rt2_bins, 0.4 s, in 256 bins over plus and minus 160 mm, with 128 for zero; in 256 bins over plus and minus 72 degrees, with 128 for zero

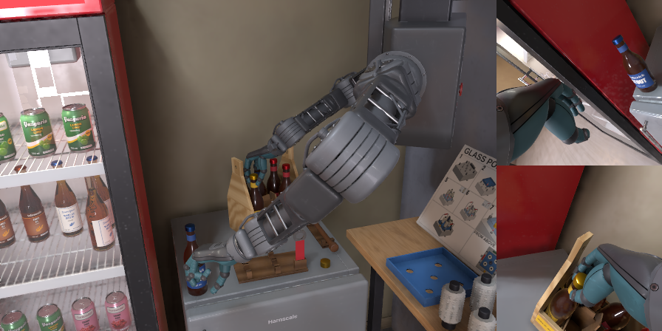R 500 -84 218, 14 12 -98, 95 -29 10, 17, tips 16 30 124, 24 61 125, 7 62 125, -10 43 55. L 396 441 200, 27 15 -95, -96 -1 -27, 33, tips 15 -23 125, 24 -71 125, 6 -71 126, -10 -40 66. Base. Camera -74 1145 843, 40 -83 -39, -91 -41 -6

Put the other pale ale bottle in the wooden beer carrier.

0 128 128 124 128 128 128 247 126 113 133 130 135 130 128 135 131 128 128 128 128 128 128 128 128 128 167 128 128 128 128 128 128 128 128 128 128 128 128 128 128 128
